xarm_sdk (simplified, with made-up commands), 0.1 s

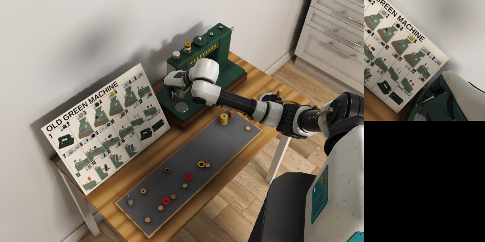R 498 -439 222, 7 -2 -100, 92 -39 7, 0, tips 15 38 124, 16 55 126, 6 44 65, -10 42 58, -22 41 53. Base. Camera 261 391 1222, 15 -59 -80, -97 -24 0
arm.set_servo_cartesian([498.5, -439.3, 222.4, 176.0, -0.3, 67.2])
arm.set_gripper_position(0)
arm.move_thumb(14.8, 38.5, 124.3)
arm.move_index(16.2, 54.5, 125.6)
arm.move_middle(6.4, 44.3, 64.9)
arm.move_ring(-10.4, 41.5, 57.7)
arm.move_little(-21.7, 41.0, 52.6)
base.move(0.0, 0.0, 0.0)

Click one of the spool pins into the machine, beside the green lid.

arm.set_servo_cartesian([477.5, -487.4, 248.6, 176.1, -0.4, 59.7])
arm.move_thumb(15.7, 46.0, 122.1)
arm.move_index(17.1, 47.3, 123.5)
arm.move_middle(6.3, 44.1, 65.1)
arm.move_ring(-10.6, 41.8, 57.5)
arm.move_little(-21.2, 41.0, 52.5)
base.move(0.0, -0.1, 0.0)
